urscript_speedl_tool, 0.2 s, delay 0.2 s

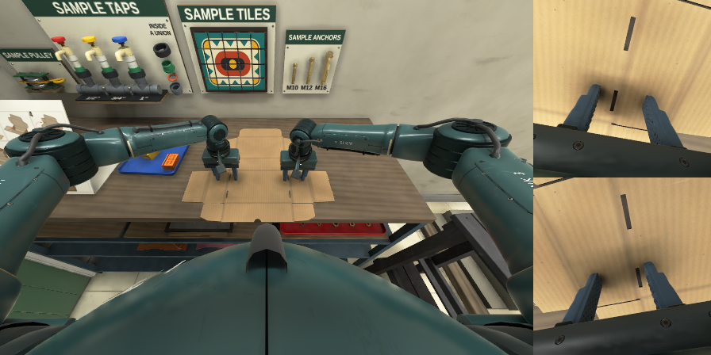R 100 498 421, 0 100 9, -100 0 -1, 55. L -147 499 424, 0 100 2, -100 0 0, 54. Base. Head 0 50. Camera 1314, 0 76 64, 100 0 0

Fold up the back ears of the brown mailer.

speedl(in_tool([0.033, -0.013, 0.003, -0.01, -0.01, 0.04]), a=5) # right
rq_move(128) # right
speedl(in_tool([0.029, -0.012, 0.001, 0.00, -0.02, 0.04]), a=5) # left
rq_move(129) # left
set_base([0.000, 0.000, 0.00])
set_head([0.00, 0.00])
